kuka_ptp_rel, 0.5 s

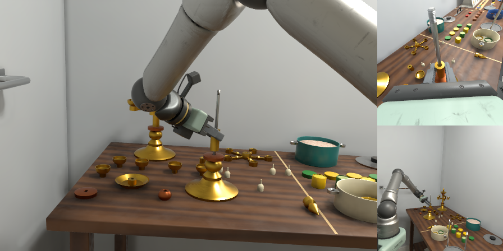R joints -30 48 -28 90 -40 69 -53, 581 -85 154, -11 -86 -50, -99 13 0, 22. Torso joints 480. Base. Camera -4 566 376, 71 -67 -23, -68 -73 5

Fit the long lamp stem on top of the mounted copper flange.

PTP_REL {A1 0.22, A2 1.11, A3 0.28, A4 0.02, A5 0.11, A6 -0.76, A7 0.85}
GRIP(41.4)
